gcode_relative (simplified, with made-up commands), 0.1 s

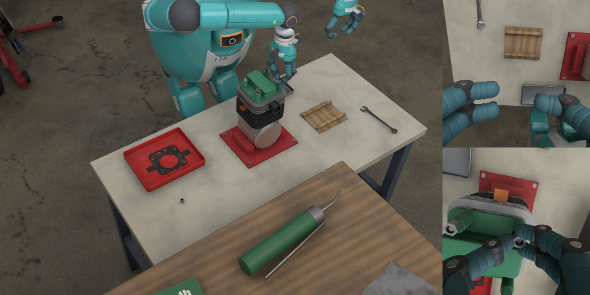R 434 -9 299, 0 0 -100, 97 22 0, 1, tips 0 -10 144, 12 7 145, -12 9 145. L 423 248 352, 1 0 -100, -1 -100 0, 32, tips 0 25 129, 12 -24 130, -12 -24 130. Base. Camera 1367 -857 1374, -55 37 -75, 56 83 -1

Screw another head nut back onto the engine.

T1 G91 G1 X1.0 Y0.2 Z-0.9 A-0.1 B-0.2 C-12.2 S0.0
T2 G91 G1 X0.0 Y0.0 Z0.0 A0.0 B0.0 C0.0 S31.8
